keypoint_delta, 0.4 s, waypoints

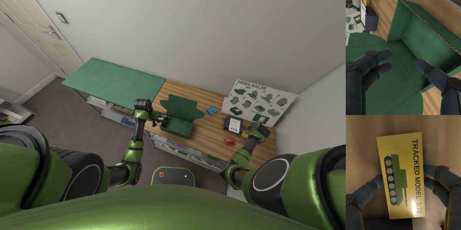R 610 877 309, 22 97 -9, -37 0 -93, 55, tips 0 -36 146, 12 36 146, -12 36 147. L -40 727 378, 76 64 8, -64 77 -6, 36, tips 0 27 145, 12 -26 146, -12 -26 147. Base. Camera 1702, 0 87 50, 100 0 0

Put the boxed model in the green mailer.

R500491500493500484506500516t500512498i500490499m500490498 L500500500497504500503497501t500499500i500500500m500500500 B500500500
